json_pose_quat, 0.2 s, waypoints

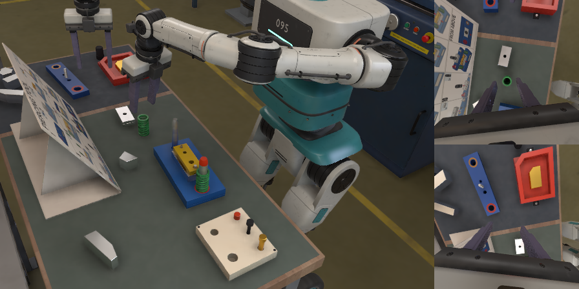R 519 -400 978, 0 0 -100, -94 34 0, 78. L 463 -169 957, 6 -19 -98, -96 -29 0, 54. Base. Camera 830 757 1634, -43 -64 -64, -85 52 7
{"right": {"position": [0.519, -0.400, 0.978], "rotation": [0.002, -0.575, 0.818, 0.000], "gripper": 0.078}, "left": {"position": [0.463, -0.169, 0.957], "rotation": [0.060, 0.798, -0.594, 0.080], "gripper": 0.054}, "base": [0.000, 0.000, 0.000]}

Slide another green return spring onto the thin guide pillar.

{"right": {"rotation": [0.003, -0.575, 0.818, 0.000]}, "left": {"position": [0.464, -0.171, 0.943], "rotation": [0.062, 0.799, -0.592, 0.085]}}
